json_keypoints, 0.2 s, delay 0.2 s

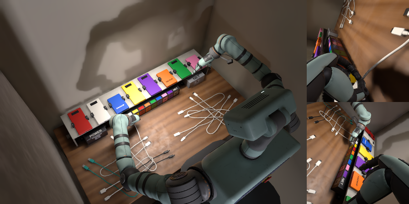R 494 -268 1048, 9 -2 -100, 25 97 0, 61, tips 13 -11 103, 13 89 104, 5 37 62. L 533 142 830, 31 0 -95, 1 100 0, 0, tips 17 -31 91, 16 -46 92, 5 -38 53. Base. Camera -61 446 2074, 44 -32 -84, -56 -83 2
{"right": {"points": [483.6, -266.0, 1167.4, 483.8, -307.4, 1047.7, 504.0, -229.2, 1048.0], "thumb": [12.7, -10.6, 103.2], "index": [13.2, 88.8, 103.9], "middle": [5.4, 36.7, 62.4]}, "left": {"points": [496.1, 142.4, 944.2, 533.2, 151.9, 830.0, 533.1, 131.9, 830.1], "thumb": [17.0, -31.5, 90.9], "index": [16.2, -45.8, 92.3], "middle": [5.4, -37.9, 52.9]}, "base": [0.0, 0.0, 0.000]}

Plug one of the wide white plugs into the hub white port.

{"right": {"points": [487.8, -265.3, 1165.7, 487.5, -306.6, 1046.0, 507.7, -228.7, 1046.2], "thumb": [12.6, -10.3, 103.3], "index": [13.8, 89.0, 104.3], "middle": [5.4, 36.7, 62.5]}, "left": {"points": [495.6, 145.7, 943.5, 532.5, 162.6, 829.2, 532.5, 128.2, 829.3], "thumb": [13.2, -19.4, 90.8], "index": [13.6, -58.6, 91.0], "middle": [5.5, -36.7, 59.2]}, "base": [0.5, 0.0, 0.000]}
